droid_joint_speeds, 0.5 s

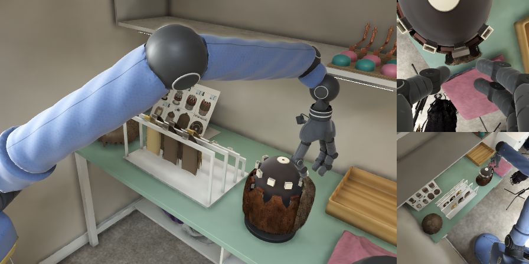R joints 2 129 -40 69 -69 44 125, 352 -1076 310, -1 -8 -100, 49 -87 6, 34, tips 0 -29 176, 15 28 179, -15 27 178. Torso joints 508. Base. Camera -482 -799 850, 88 9 -47, 12 -99 5

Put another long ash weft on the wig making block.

[0.07, 0.08, 0.05, 0.20, 0.04, -0.02, -0.15, 0.71, 0.000, -0.010, 0.000, 0.000, 0.009, -0.002, 0.000, 0.009, 0.000, 0.000, 0.000, 0.000, 0.000]
